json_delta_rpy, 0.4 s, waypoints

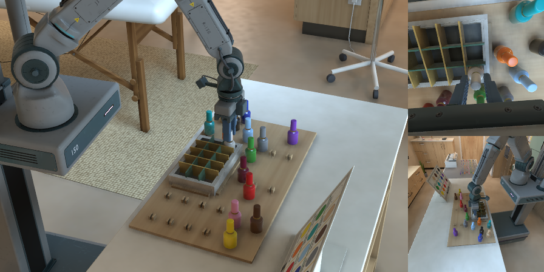R 502 210 89, -1 -1 -100, 10 100 -1, 26. Base. Camera 897 -1148 1043, -27 78 -56, 95 31 -3

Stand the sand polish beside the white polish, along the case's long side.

{"arm": {"position": {"x": -2.7, "y": 5.7, "z": 44.4}, "rotation": {"roll": 0.0, "pitch": -0.1, "yaw": 0.0}, "grip": 0.30}, "base": {"forward": -0.1, "left": 0.0, "turn_left": 0.0}}
